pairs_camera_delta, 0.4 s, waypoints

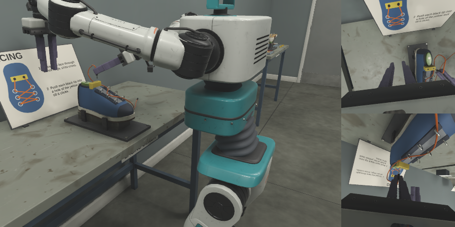R -293 -173 1043, -91 38 17, -3 37 -93, 6. L -434 -166 929, -9 91 41, 52 -31 80, 28. Base. Camera 1301, 1 -93 -37

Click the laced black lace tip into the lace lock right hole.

R: position x=+0 y=+1 z=+1 rotation rx=+0.1 ry=+0.1 rz=-0.1 grip=-6 | base forward=+0 left=+0 turn_left=+0.0
